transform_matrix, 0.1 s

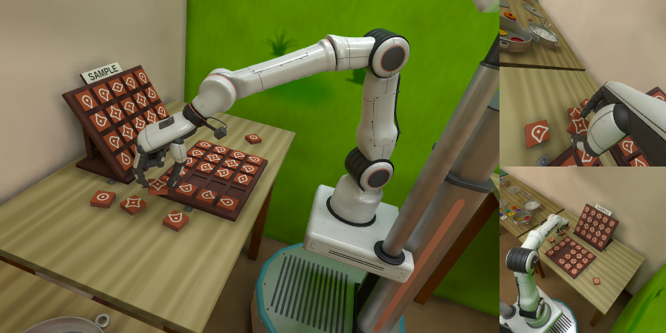R 600 341 83, 6 2 -100, 82 57 6, 25, tips 21 34 177, 21 99 178, 9 62 91, -14 59 81, -31 59 73. Base. Camera 230 924 602, 19 -82 -55, -94 -31 14
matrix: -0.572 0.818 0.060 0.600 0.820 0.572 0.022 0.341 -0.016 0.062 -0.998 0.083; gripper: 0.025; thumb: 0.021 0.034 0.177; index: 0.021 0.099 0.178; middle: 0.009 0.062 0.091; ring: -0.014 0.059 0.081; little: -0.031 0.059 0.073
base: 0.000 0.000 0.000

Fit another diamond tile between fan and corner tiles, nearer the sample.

matrix: -0.397 0.915 0.068 0.585 0.917 0.399 -0.015 0.297 -0.041 0.057 -0.998 0.083; gripper: 0.011; thumb: 0.022 0.047 0.174; index: 0.023 0.086 0.175; middle: 0.009 0.063 0.090; ring: -0.015 0.060 0.079; little: -0.030 0.059 0.072
